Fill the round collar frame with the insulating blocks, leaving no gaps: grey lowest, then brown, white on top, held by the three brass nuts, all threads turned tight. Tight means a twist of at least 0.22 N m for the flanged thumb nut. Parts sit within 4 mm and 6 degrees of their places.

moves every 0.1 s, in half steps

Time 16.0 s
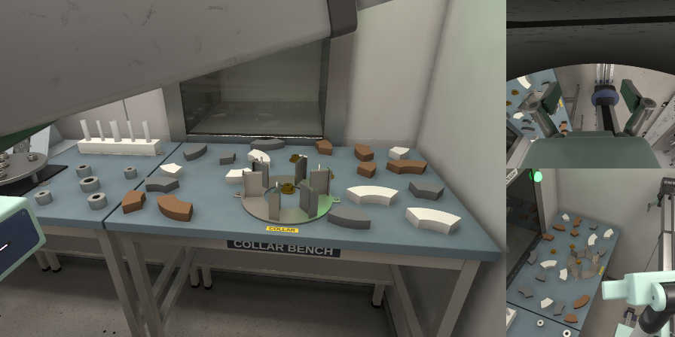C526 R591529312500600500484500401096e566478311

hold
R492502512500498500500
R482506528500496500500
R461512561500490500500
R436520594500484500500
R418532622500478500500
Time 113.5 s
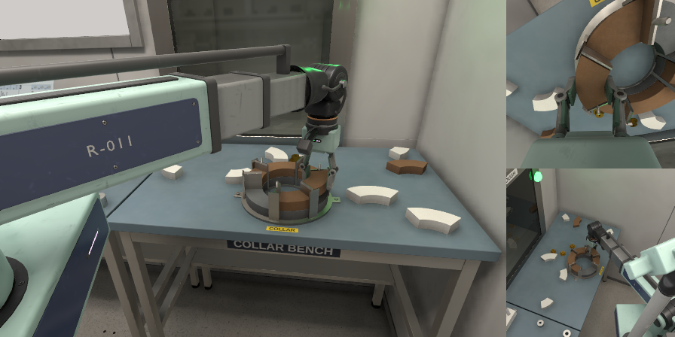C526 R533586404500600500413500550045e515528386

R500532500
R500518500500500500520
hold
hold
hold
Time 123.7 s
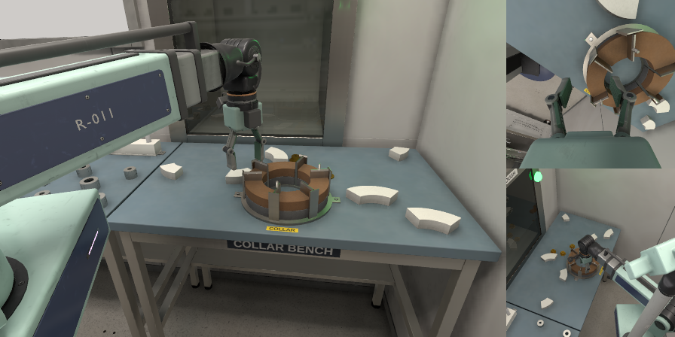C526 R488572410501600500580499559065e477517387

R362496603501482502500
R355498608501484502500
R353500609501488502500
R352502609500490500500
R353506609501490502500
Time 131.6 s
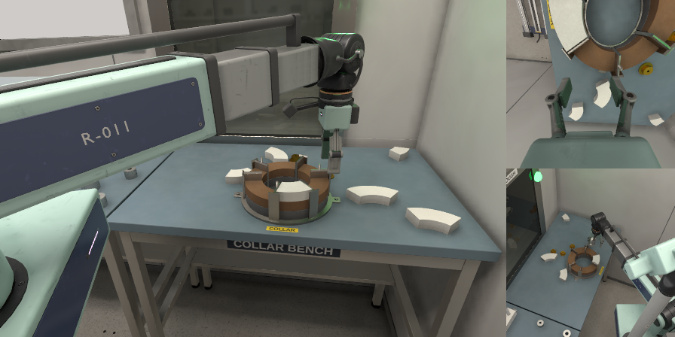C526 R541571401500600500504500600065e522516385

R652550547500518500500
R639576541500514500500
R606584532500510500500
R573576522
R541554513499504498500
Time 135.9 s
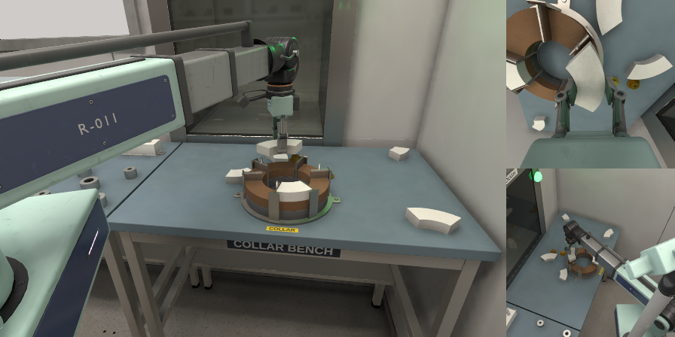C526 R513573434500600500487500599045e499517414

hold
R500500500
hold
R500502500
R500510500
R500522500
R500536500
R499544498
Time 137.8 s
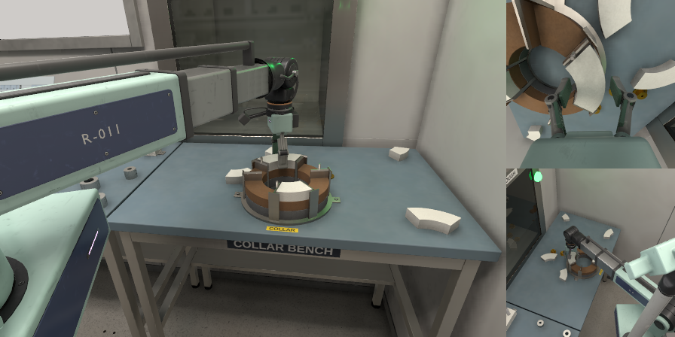C526 R513583434500600500487500599066e499526413

R499428513500514500500
R501422532500530500500
R503442566500562500500
R505466601500592500500
R505490629500616500500
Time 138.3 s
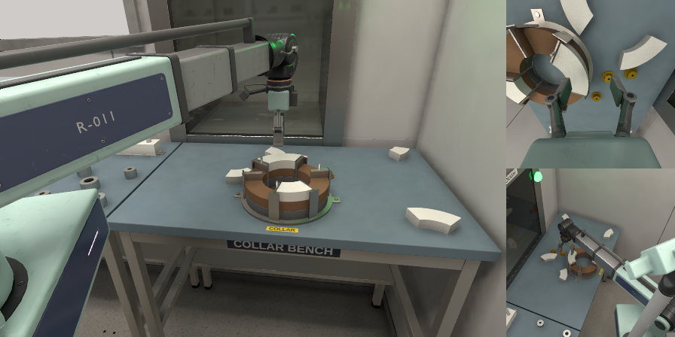C526 R513571445500600500522500598066e500516421

R504508643500628500500
R506540642500630500500
R504572634500624500500
R504588603502600499500
R503586571502570499500
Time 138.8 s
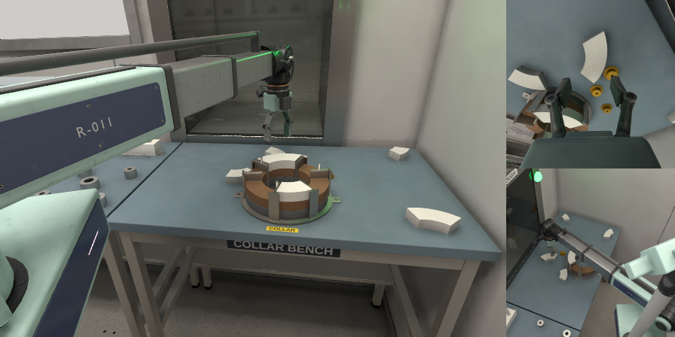C526 R514581470500600499586500552066e502523447

R501562537502540499500
R500540515
R500520504
hold
R500504500
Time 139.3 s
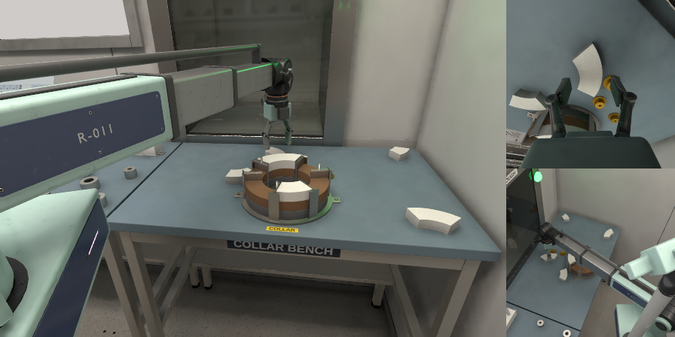C526 R514588473500600500591500541066e502530451

hold
hold
R500514500
R500530500
R500546500
R502550499
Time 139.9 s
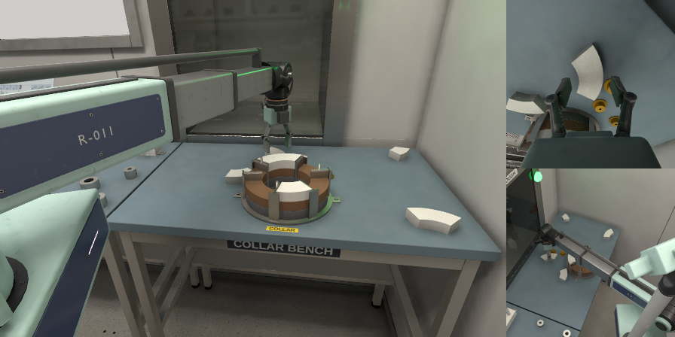C526 R514592473500600500591500541066e502534451

R502542499
R500532500500500500467
R500518500
hold
hold
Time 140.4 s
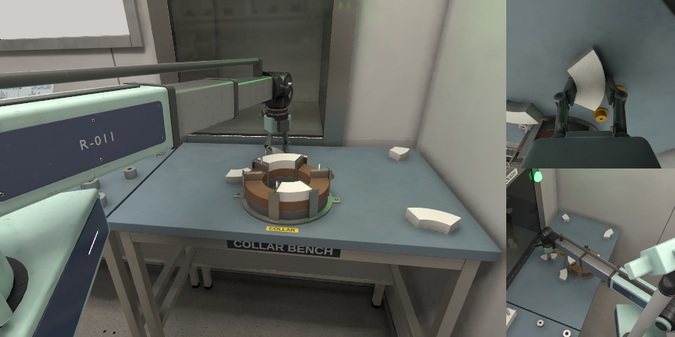C526 R514598473500600500591500541045e503539451

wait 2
R500498500
R500480500
R499452498500502500500
R497406488500516500500
R493370475500536500500
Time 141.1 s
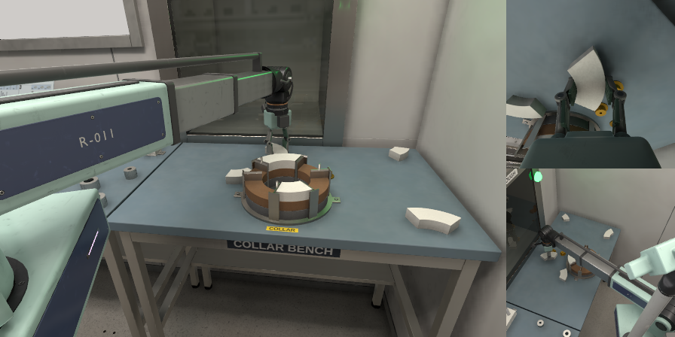C526 R514592473500600500592500539045e502534451

R488364448500570500500
R483382422500600500500
R477424399500624500500
R473460385500636500500
R472484377500640500500
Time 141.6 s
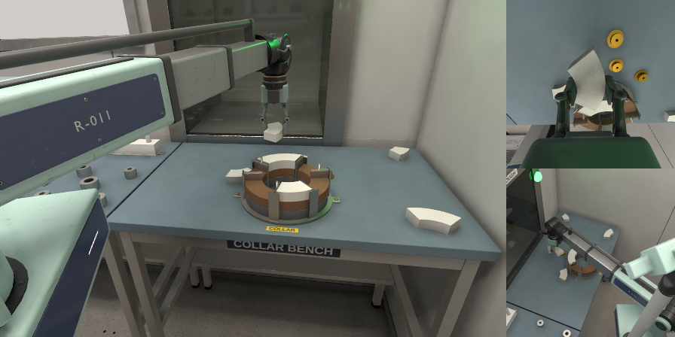C526 R511571458500600500597500476045e499516436

R471494375500642500500
R472498372500644500500
R473500374500644500500
R471502375500646500500
R471502375500646500500
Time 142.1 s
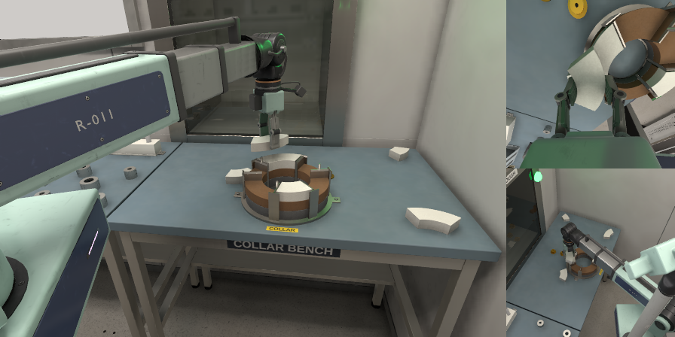C526 R505571434501600500535500406045e492515412

R470500373500646500500
R471500375500646500500
R472500383500642500500
R475500395500634500500
R482504420500608500500
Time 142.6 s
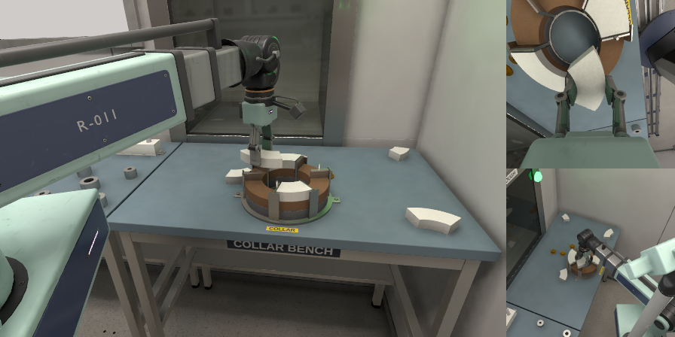C526 R500571410500600500441500419045e485516389

R487508447500578500500
R494512472500544500500
R499512487
R500510496
hold
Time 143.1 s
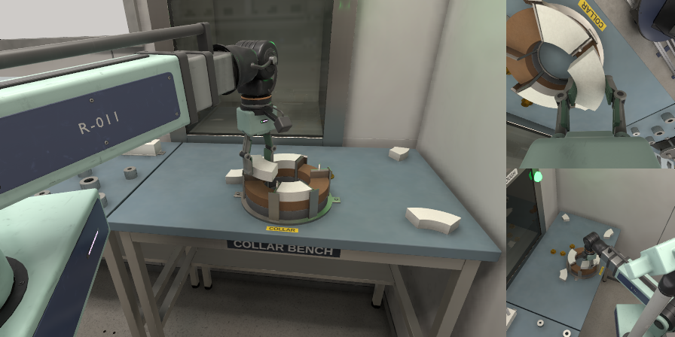C526 R498573403500600500417500444045e483517382

hold
hold
hold
R500510500
R500522500500502500500
R500536500
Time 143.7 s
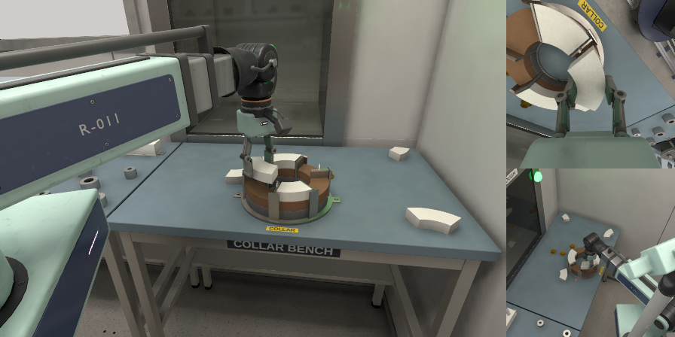C526 R498574403500600500417500444045e483519382

R500544500
R500546500500500500500
R500546500
R500534500
R500522500500500500521
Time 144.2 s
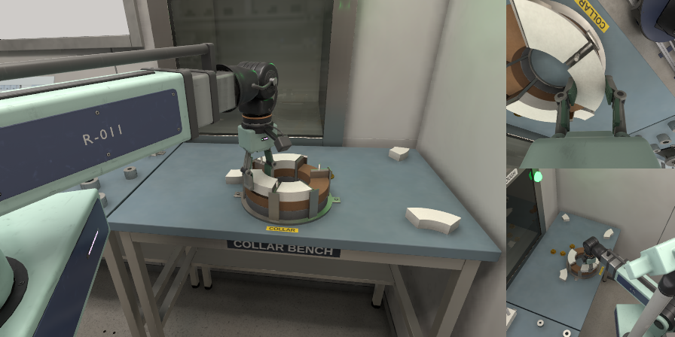C526 R498583403500600500417500444045e483526382

hold
hold
hold
hold
hold
R500480500
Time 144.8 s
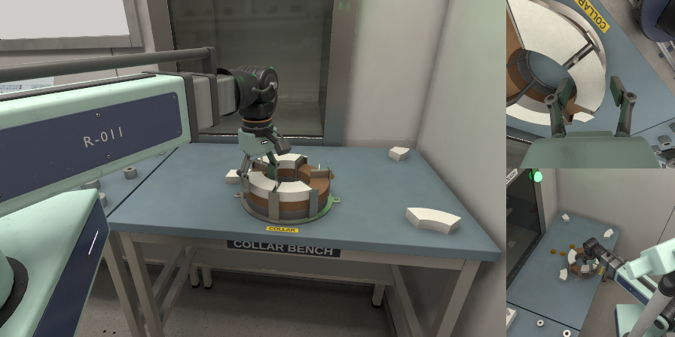C526 R498584403500600500417500444066e483527382

R501458502500498500500
R498434510500492500500
R493422523500480500500
R480438555500450500500
R469462588500420500500
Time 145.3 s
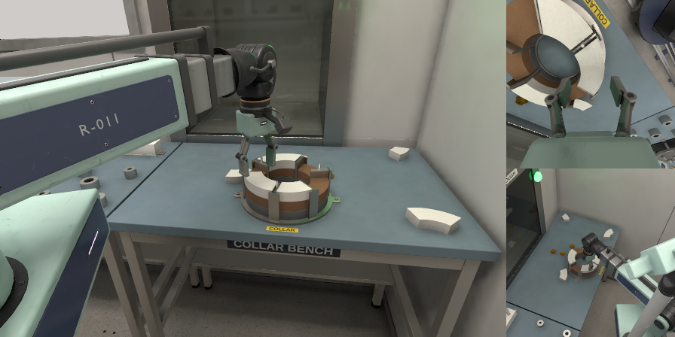C526 R497573406500600500423500437066e483518385

R457484620498392501500
R451496637498378501500
R449504641500376500500
R452516633501382502500
R461546605501408502500
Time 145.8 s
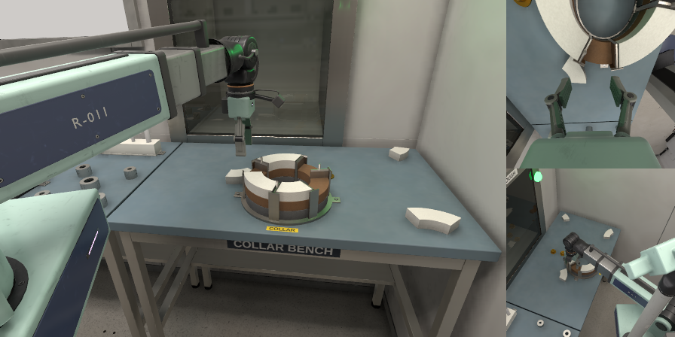C526 R488572431501600499489500401066e477516409

R473576573501436502500
R487588539500464500500
R494578516
R498556505
R500536500
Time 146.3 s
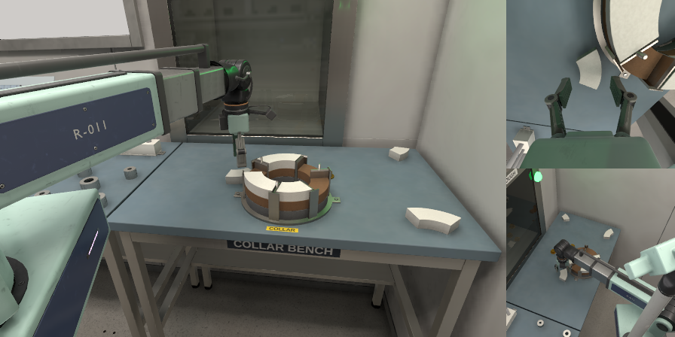C526 R485586440500600499518499402066e475528418

R500520500
hold
hold
hold
R500514500
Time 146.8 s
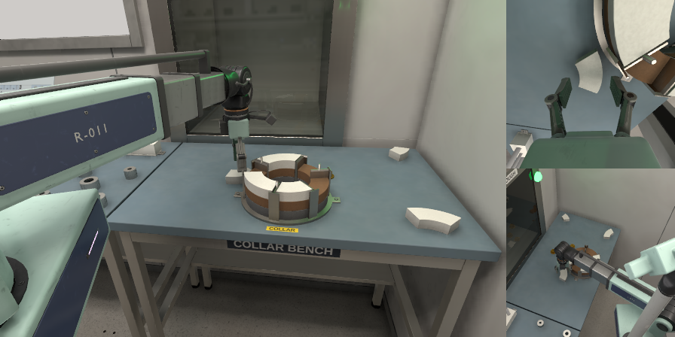C526 R485588440501600500518499402066e475530417

R500530500
R500546500
R502550499
R502542499
R500530500500500500467
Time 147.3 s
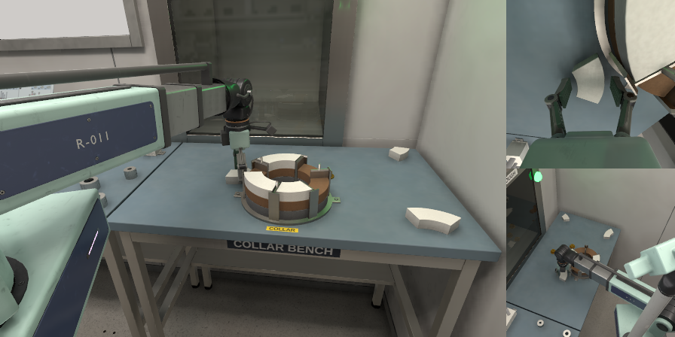C526 R485596440500600499518499402066e475537418

R500518500
hold
hold
R500498500
R500480500
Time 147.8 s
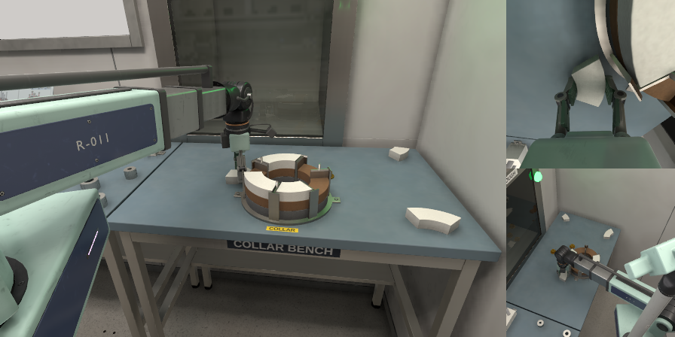C526 R485598440501600500518499402045e475538418

R500452500
R500406500
R502368499500498500500
R509348496500484500500
R525352491500466500500
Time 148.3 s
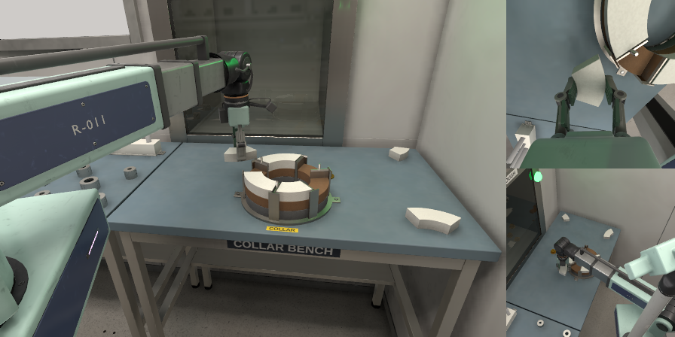C526 R486577440501600500522500402045e475523417

R549390483500436500500
R575432476500410500500
R595468469498390501500
R609488465498380501500
R615496464498376501500
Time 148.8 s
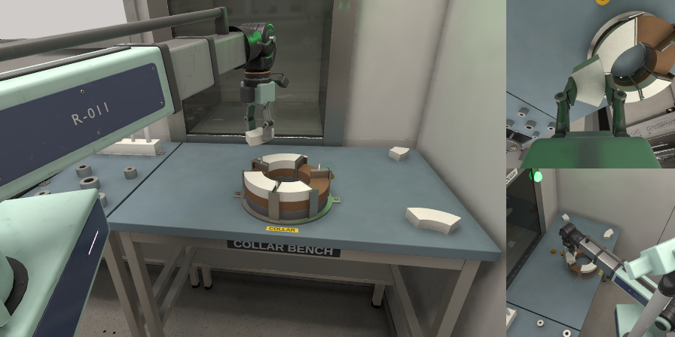C526 R502565435500600500576500435045e487511414

R619500463500374500500
R621500462500374500500
R618502461500374500500
R611506464500376500500
R597516468499382498500
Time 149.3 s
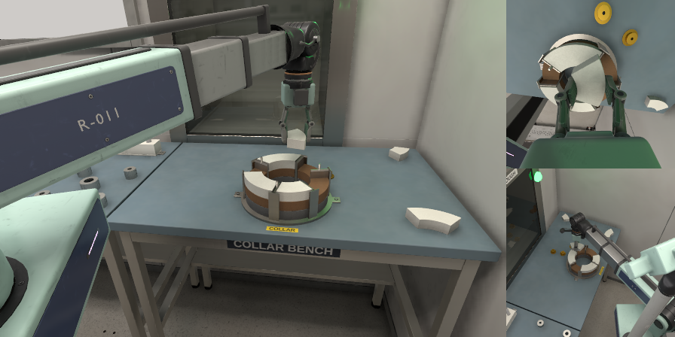C526 R525566427499600500599501514045e508511408

R573532477499406498500
R549544483499432498500
R525540491500460500500
R511528495
R504514498
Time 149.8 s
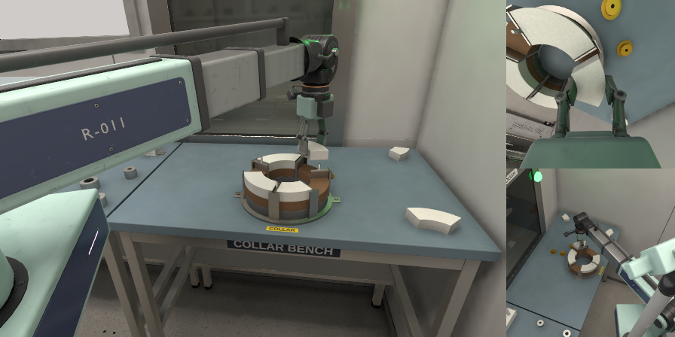C526 R533573424500600500586500551045e516517406

hold
hold
hold
R500512500
R500524500
R501538497
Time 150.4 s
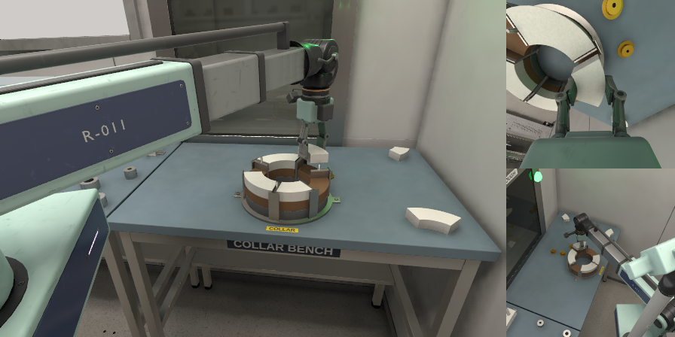C526 R533575424500600500586500551045e516518406

R501544497
R501548497
R502544499
R500534500
R500520500500500500520
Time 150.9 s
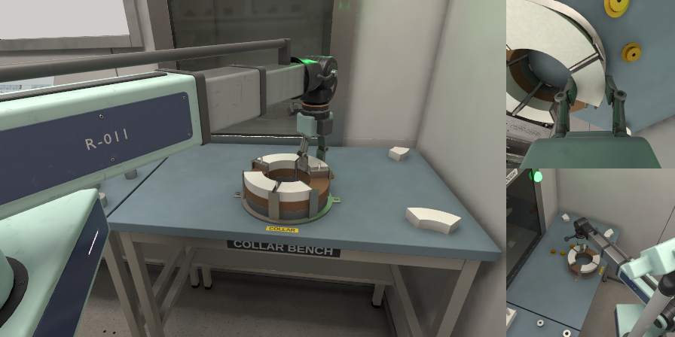C526 R533583424500600500586500551045e517526405

hold
hold
R500502500
hold
hold
R500482500
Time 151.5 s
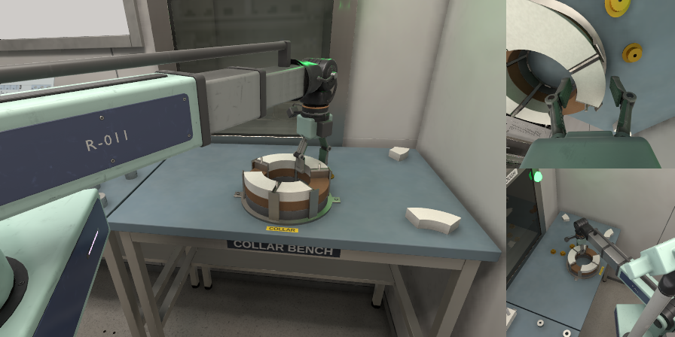C526 R533584424500600500586500551065e517527405

R501460502
R509434505502502499500
R521422513502506499500
R553436531500518500500
R585460550500530500500
